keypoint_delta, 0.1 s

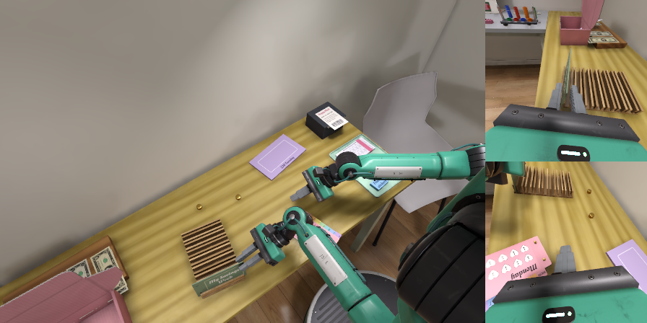R 121 909 528, -76 64 -14, -40 -29 87, 0. L -58 888 300, -79 45 -40, -40 11 91, 18. Base. Camera 983, -5 80 60, 100 6 0

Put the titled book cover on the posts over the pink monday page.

R500500500 L491506495
